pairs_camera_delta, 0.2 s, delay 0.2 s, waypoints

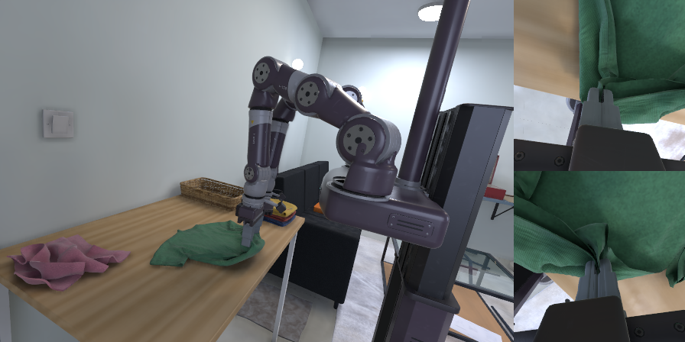R -8 217 919, -21 97 15, -62 -25 74, 4. L -31 221 778, -15 97 20, 32 -14 94, 4. Base. Camera 463, 14 -97 -19

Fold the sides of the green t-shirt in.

R: position x=+1 y=-74 z=+7 rotation rx=-0.2 ry=+0.0 rz=+0.1 grip=-1 | L: position x=-21 y=-65 z=-1 rotation rx=-0.3 ry=+0.5 rz=+0.1 grip=+1 | base forward=+0 left=+0 turn_left=+0.0
